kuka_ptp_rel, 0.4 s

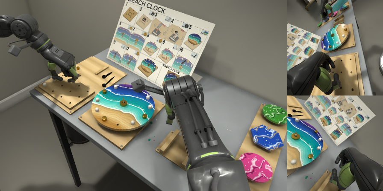R joints 107 33 -107 93 86 -48 30, 562 -70 78, 1 0 -100, 82 57 1, 7, tips 17 31 106, 18 64 108, 6 43 74, -10 41 65, -22 40 59. L joints 124 89 -121 126 99 -56 -12, 373 294 56, 0 0 -100, -69 73 0, 8, tips 18 -30 106, 18 -63 108, 6 -43 74, -10 -40 65, -21 -39 59. Torso joints 336. Base. Camera 204 -349 571, 48 56 -68, 79 -61 6

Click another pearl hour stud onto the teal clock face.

R: PTP_REL {A1 1.16, A2 7.45, A3 -1.45, A4 3.38, A5 2.19, A6 0.76, A7 -5.39}
R: GRIP(7.1)
R: SET_little({little_x -0.2, little_y -1.0, little_z 1.1})
L: PTP_REL {A1 0.75, A2 10.16, A3 2.40, A4 -8.18, A5 5.59, A6 -9.05, A7 -17.45}
L: GRIP(8.1)
L: SET_ring({ring_x 0.1, ring_y -1.0, ring_z 0.7})
L: SET_little({little_x -0.3, little_y 0.2, little_z 1.2})
SET_torso({t1 1.4})
